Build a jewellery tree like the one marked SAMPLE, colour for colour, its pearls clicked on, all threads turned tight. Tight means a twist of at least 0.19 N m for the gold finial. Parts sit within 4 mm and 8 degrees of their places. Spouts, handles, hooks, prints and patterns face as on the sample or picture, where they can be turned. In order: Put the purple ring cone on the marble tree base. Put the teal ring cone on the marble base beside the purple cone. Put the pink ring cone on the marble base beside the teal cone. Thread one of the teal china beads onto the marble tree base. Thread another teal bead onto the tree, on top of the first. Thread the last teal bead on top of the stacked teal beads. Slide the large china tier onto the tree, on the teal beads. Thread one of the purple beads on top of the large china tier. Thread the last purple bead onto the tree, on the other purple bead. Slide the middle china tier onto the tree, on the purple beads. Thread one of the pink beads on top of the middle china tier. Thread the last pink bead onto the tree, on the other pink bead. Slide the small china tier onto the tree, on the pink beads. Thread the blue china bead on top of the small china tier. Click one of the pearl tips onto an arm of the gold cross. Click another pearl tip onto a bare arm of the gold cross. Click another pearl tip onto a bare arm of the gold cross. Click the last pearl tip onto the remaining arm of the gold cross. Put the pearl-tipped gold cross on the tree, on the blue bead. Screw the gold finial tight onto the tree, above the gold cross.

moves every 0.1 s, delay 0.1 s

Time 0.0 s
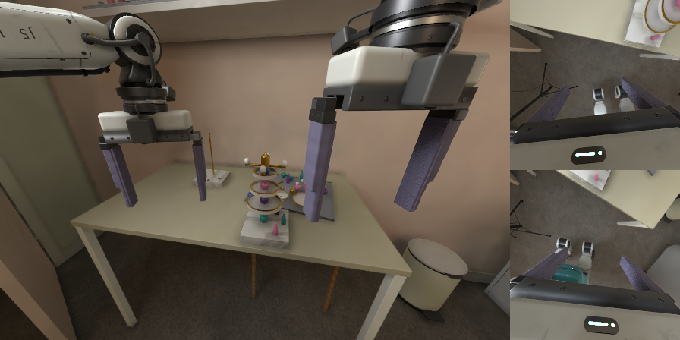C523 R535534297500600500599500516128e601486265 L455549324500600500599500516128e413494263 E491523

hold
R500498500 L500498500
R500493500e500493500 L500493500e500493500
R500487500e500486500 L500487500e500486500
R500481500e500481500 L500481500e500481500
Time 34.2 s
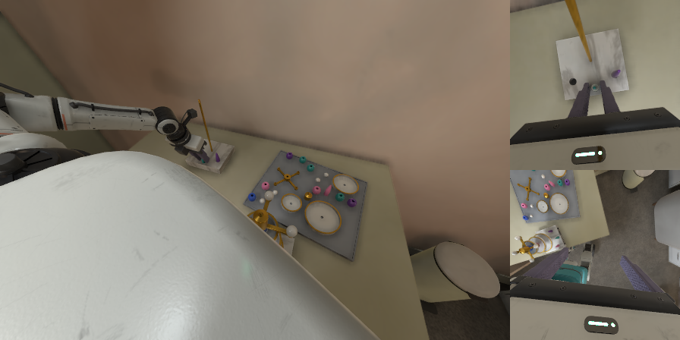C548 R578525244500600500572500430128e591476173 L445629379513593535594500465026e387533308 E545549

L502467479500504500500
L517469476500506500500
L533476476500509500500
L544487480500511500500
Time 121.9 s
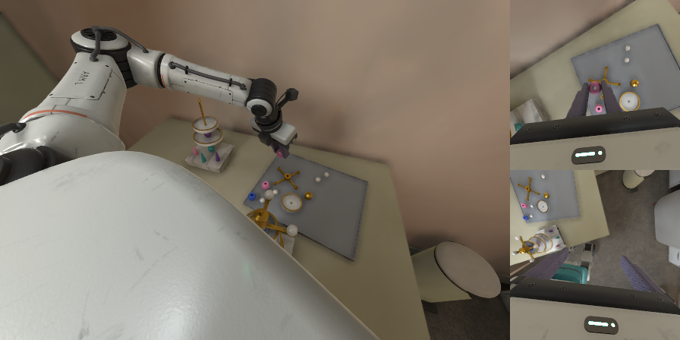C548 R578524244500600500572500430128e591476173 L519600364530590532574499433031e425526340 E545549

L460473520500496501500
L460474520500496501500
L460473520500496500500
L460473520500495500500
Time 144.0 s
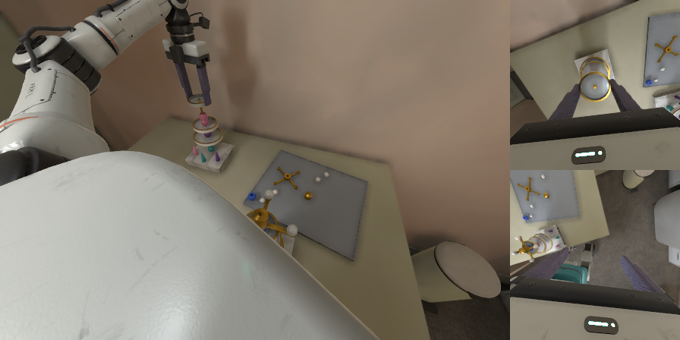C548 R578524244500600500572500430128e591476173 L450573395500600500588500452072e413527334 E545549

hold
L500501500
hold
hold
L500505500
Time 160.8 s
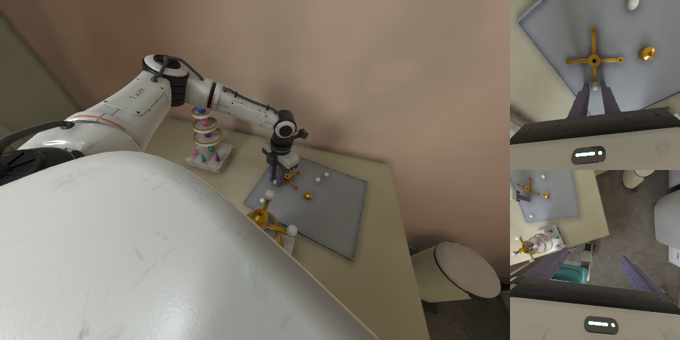C548 R578524244500600500572500430128e591476173 L520634353500600500561500421028e452537346 E545549

hold
L499492499
L497485495500500500505e494490501
L489484483e486489499
L479487470e478492498
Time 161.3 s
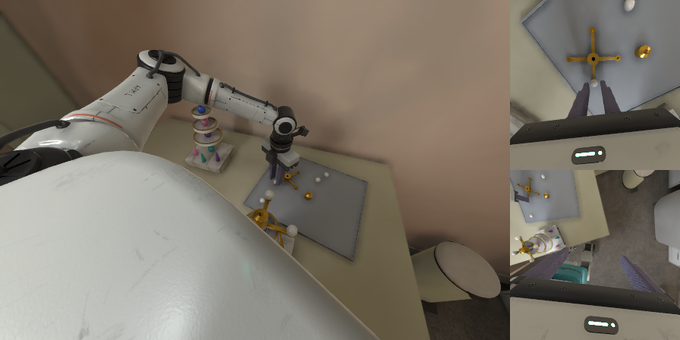C548 R578524244500600500572500430128e591476173 L519630351500600501561500420028e450535346 E545549

L475491464499501500500e476495497
L475496464
L480499472
L487500482
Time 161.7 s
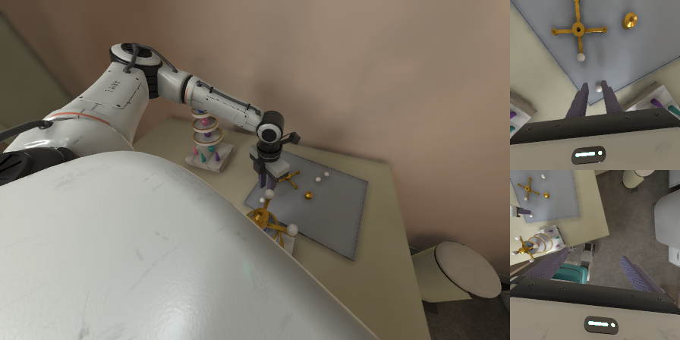C548 R578523244500600500572500430128e591476173 L508626335501600500560500420033e438532345 E545549

L494501491
L498501497
hold
hold
L500505500
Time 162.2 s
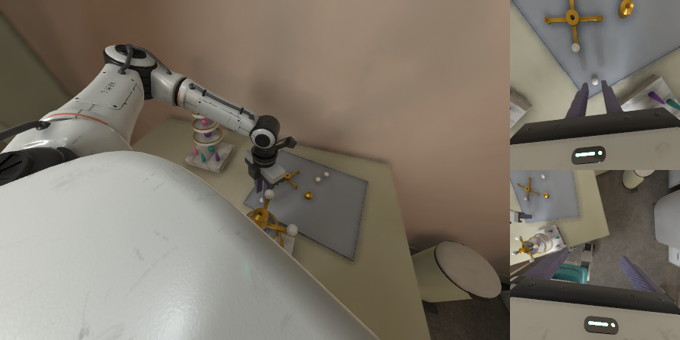C548 R578523244500600500572500430128e591476173 L507627332500600500560500420033e437532344 E545549

L500510500
L500515500
L501517500
L500515500
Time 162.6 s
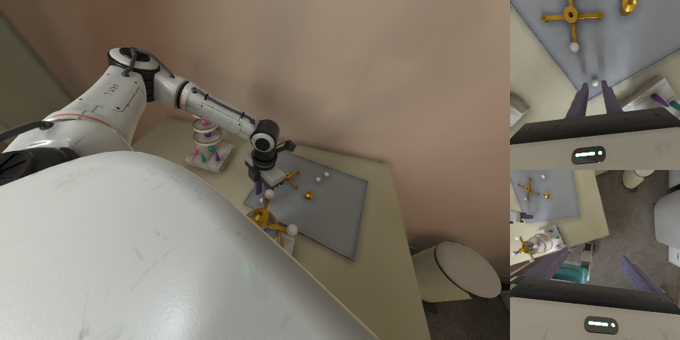C548 R578523244500600500572500430128e591476173 L507630332500600500560499420033e438534345 E545549

L500510500500500500468
L500506500
L500503500
hold
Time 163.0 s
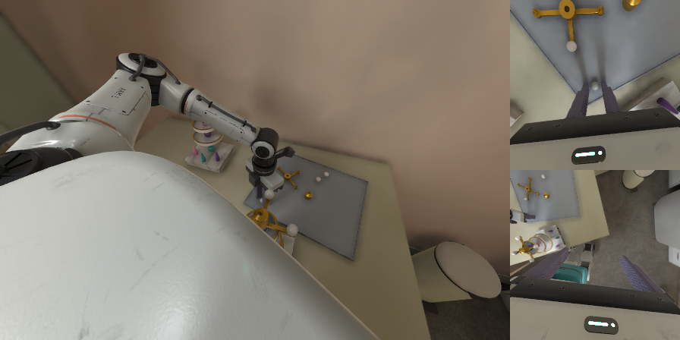C548 R578523244500600500572500430128e591476173 L507636332500600500560500420018e440536345 E545549

L500501500
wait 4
L502494501
L506486503500501500500
L520484509501502500500e515492503
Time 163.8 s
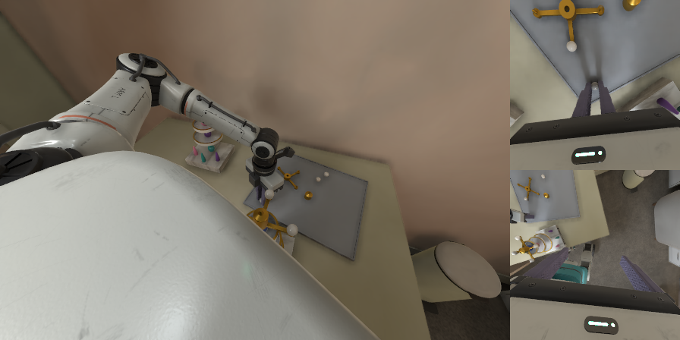C548 R578523244500600500572500430128e591476173 L507635332500600500560500420017e440536345 E545549

L534487515500503500500e530492504
L544492519500503500500e541495503
L548497521500503500500
L547500521501503500500
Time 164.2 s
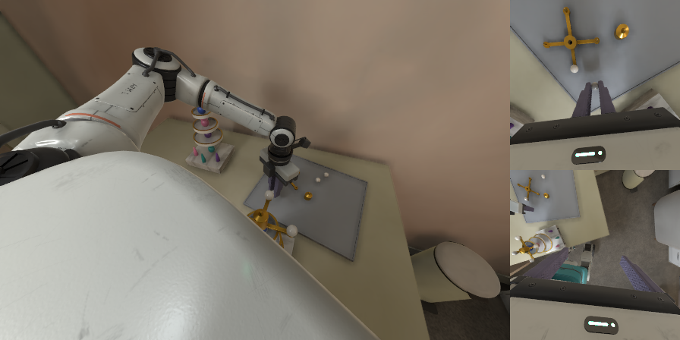C548 R578524244500600500572500430128e591476173 L520630338500600499557500418017e451533346 E545549

L542501519501503499500
L532501514
L521501510500502499500
L510501505
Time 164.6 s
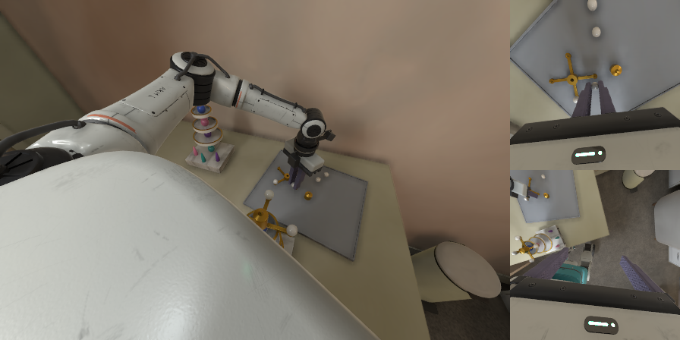C548 R578524244500600500572500430128e591476173 L538629346500600500553500415017e468536345 E545549

hold
hold
hold
L499503500
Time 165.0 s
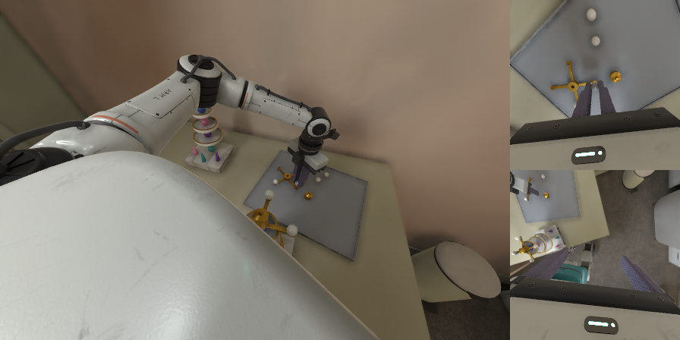C548 R578524244500600500572500430128e591476173 L541630347500600500552499415017e470536345 E545549

L499506500
L500508500
L500509500
L500511500
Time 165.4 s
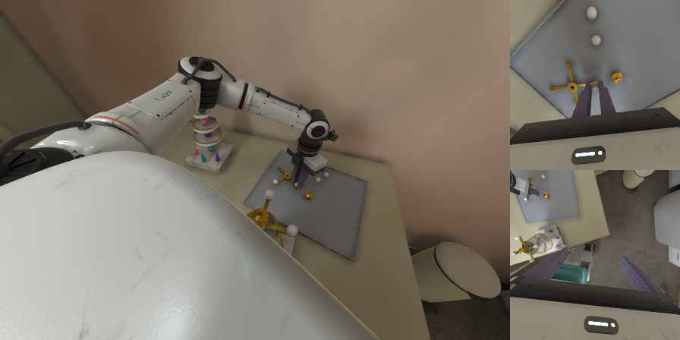C548 R578524244500600500572500430128e591476173 L541632347500600500552500415017e470538345 E545549

L500511500
L500511500e504502499
L500510500
L499507500
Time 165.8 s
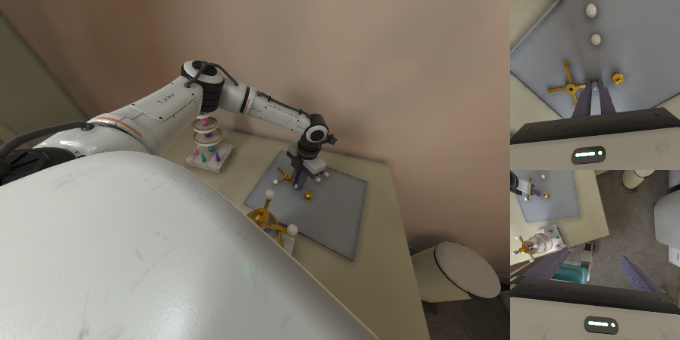C548 R578524245500600500572500430128e591476174 L541635348500600500552500415017e471539345 E545549

L499503500
L499498500
L500494500
L500493500
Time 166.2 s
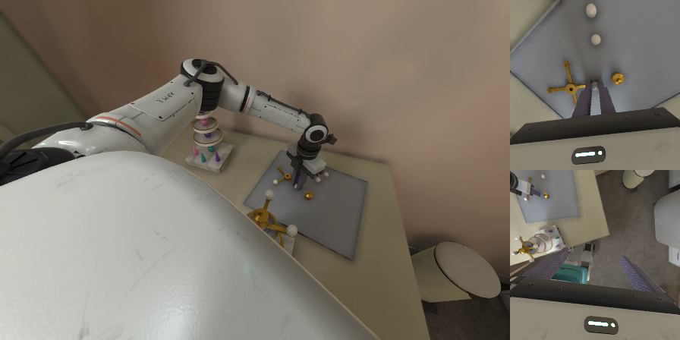C548 R578524244500600500572500430128e591476173 L540634347500600500552500415017e471538344 E545549

hold
hold
hold
L500502500
L500505500501500500510
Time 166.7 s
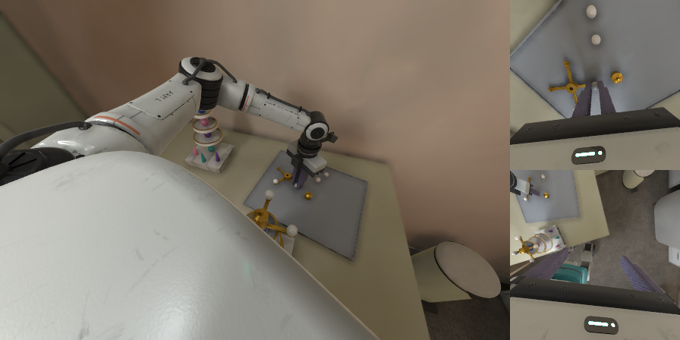C548 R578524244500600500572500430128e591476173 L540633347500600499552499415017e470537345 E545549

L500505500
hold
hold
hold
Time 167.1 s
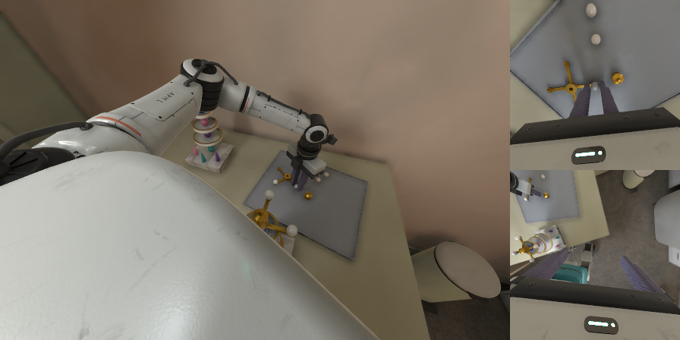C548 R578524244500600500572500430128e591476173 L540634347500600500552500415027e471538344 E545549

hold
L502493501
L506485503500500500505
L520483508500501500500
L535487513
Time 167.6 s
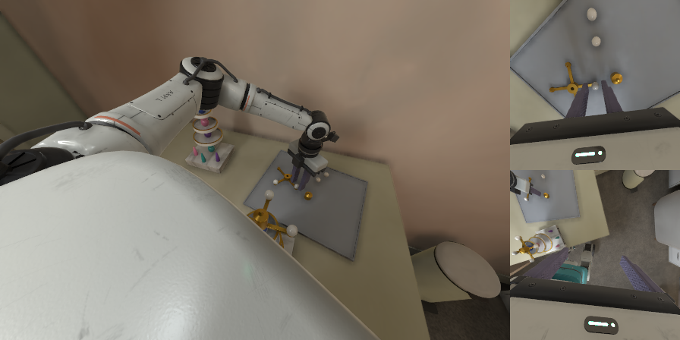C548 R578524244500600500572500430128e591476173 L542631348500600500552500415032e471537344 E545549

L542493516500502500500
L542497516500502500500e545506481
L532499512
L522499508501501500500
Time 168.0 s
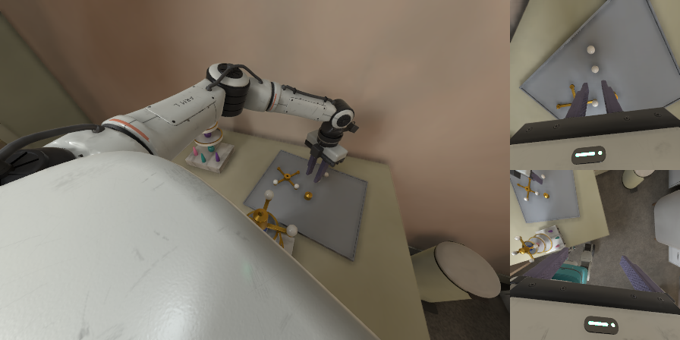C548 R578524244500600500572500430128e591476173 L558627355500600499550500414032e488539339 E545549

L511500504
hold
hold
hold
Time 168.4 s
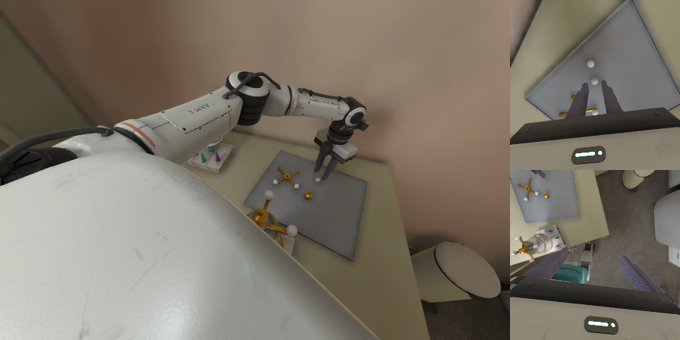C548 R578524244500600500572500430128e591476173 L564627357500600500549500413032e495541335 E545549

L500500501
hold
L500503500
L500507500
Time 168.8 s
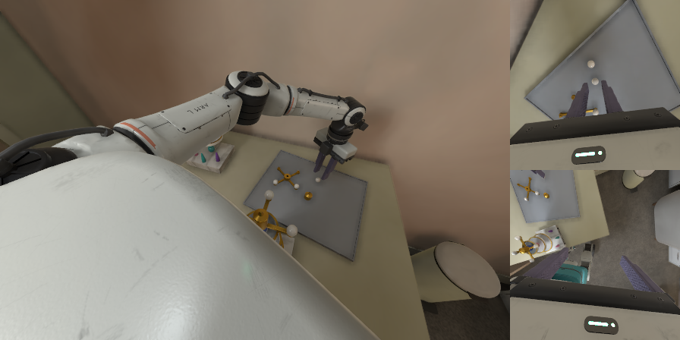C548 R578524244500600500572500430128e591476173 L564627357500600500549500413032e495541335 E545549

L500512500
L501517500
L500517501
L500513501
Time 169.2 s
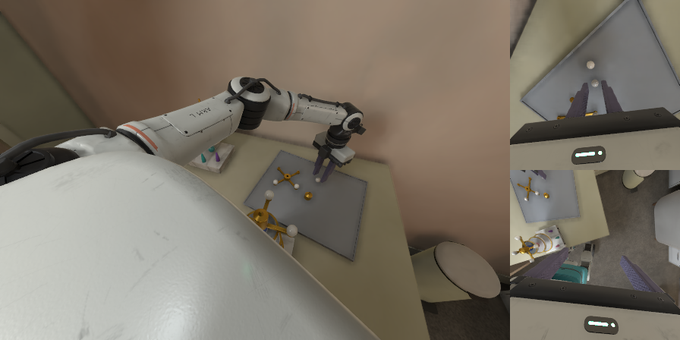C548 R578524244500600500572500430128e591476173 L564632357500600500550500413032e496544334 E545549

L500508500500500500468
L500505499
L500502500
hold
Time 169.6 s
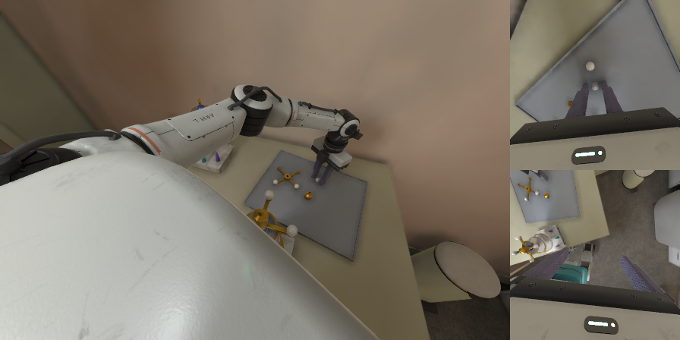C548 R578524244500600500572500430128e591476173 L564636357500600500549500413032e497546333 E545549

hold
hold
hold
hold
L496496503
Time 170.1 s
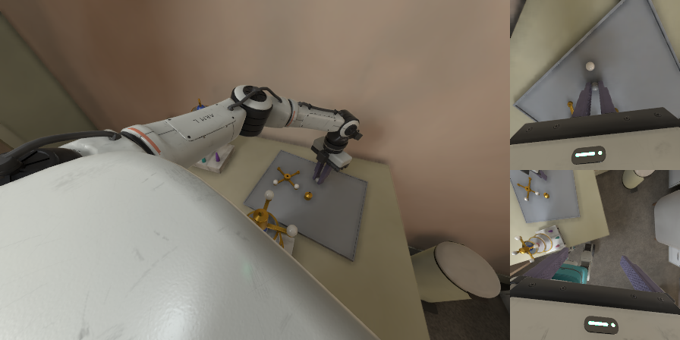C548 R578524244500600500572500430128e591476173 L564637357500600500549500413017e497546333 E545549

L490490506500499500500
L482483511500497500500
L475481515499496500500e473484516
L470486517499496500500e471487516
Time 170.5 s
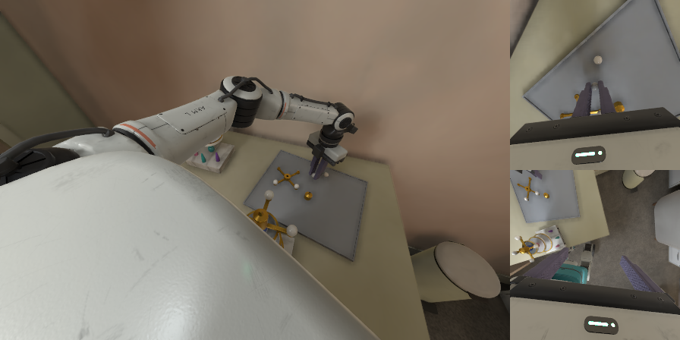C548 R578524244500600500572500430128e591476173 L558631360500600501552501415017e491543336 E545549

L469494517499496500500e472492513
L476502514500497500500
L485506509500498500500
L493506504500499501500
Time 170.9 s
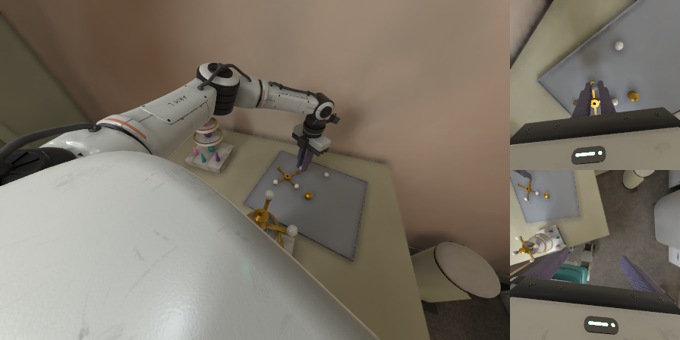C548 R578524244500600500572500430128e591476173 L547629367501600500556500417017e480539342 E545549

hold
hold
L500500500
hold
L500503500
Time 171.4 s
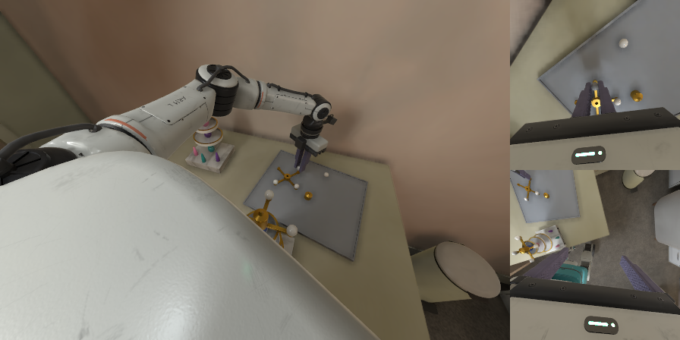C548 R578524244500600500572500430128e591476173 L546630368500600500557500418017e479540342 E545549

L501506500
L501508500
L500509500
L500510500
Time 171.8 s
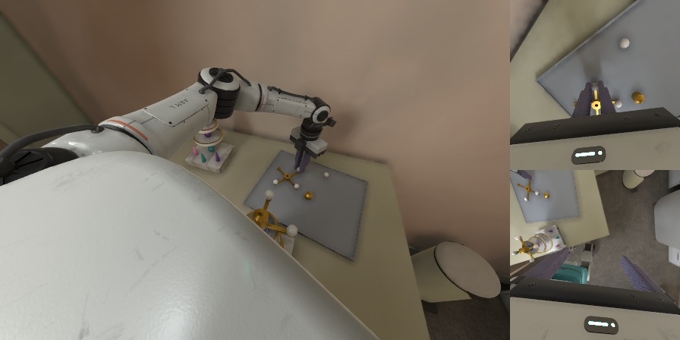C548 R578524244500600500572500430128e591476173 L546633368500600500557500418017e479541342 E545549

L500511500
L500511500
L500510500
L500507500
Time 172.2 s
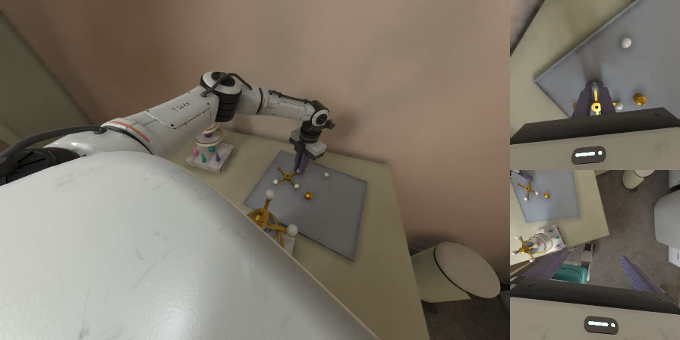C548 R578524245500600500572500430128e591476174 L546635368500600500557500418017e480543342 E545549

L500503500
L500498500
L500494500
L500493500
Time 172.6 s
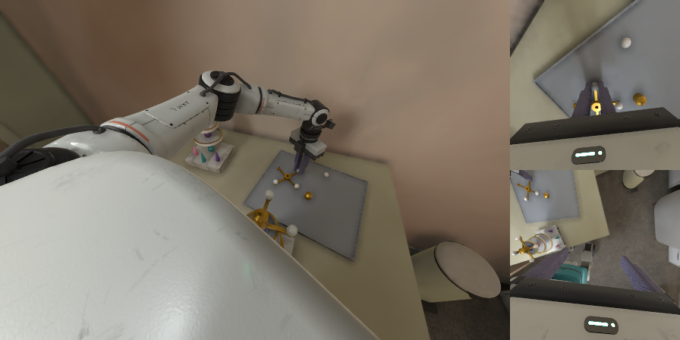C548 R578524244500600500572500430128e591476173 L546634367500600500557500418017e480543341 E545549

hold
hold
hold
L500502500
L500505500500500500510
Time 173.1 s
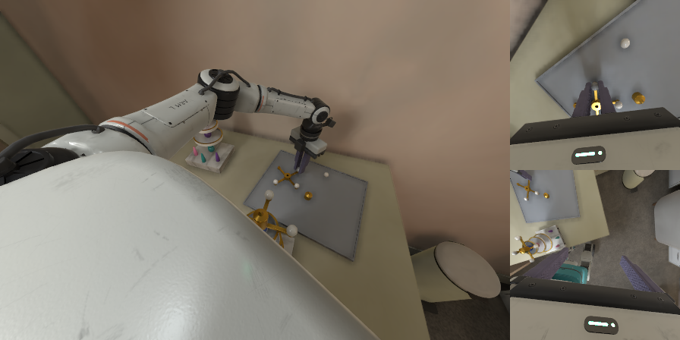C548 R578524244500600500572500430128e591476173 L546633368500600500557500418017e479542342 E545549

L500505500
L500502500
hold
hold
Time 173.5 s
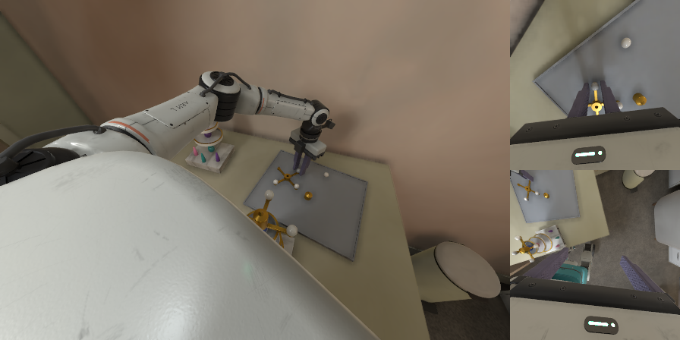C548 R578524244500600500572500430128e591476173 L546635368500600500557500418027e480543342 E545549

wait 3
L501494500
L503488500501500499500
L514485498502500497500
L527486496503500495505e512492497
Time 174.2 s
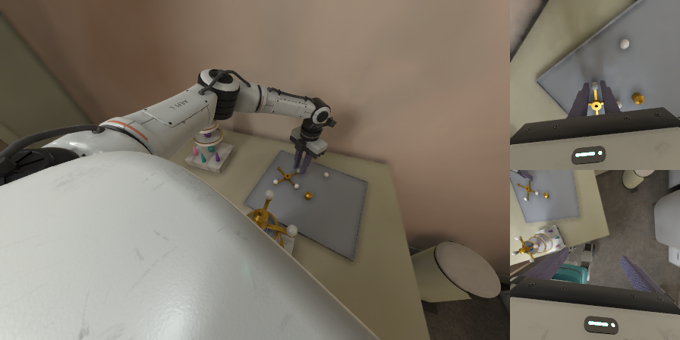C548 R578524244500600500572500430128e591476173 L546632368501600501557500418027e479542342 E545549

L539489495504499494500e520493492
L544494495505499493500
L542497494505500493500
L537499495505500493500
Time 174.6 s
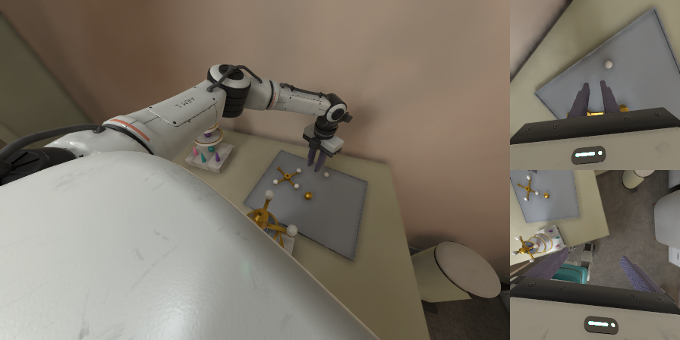C548 R578524244500600500572500430128e591476173 L562627366509599506558500418027e487539339 E545549

L528500497503500495500
L518501498502500497500
L509500499
hold
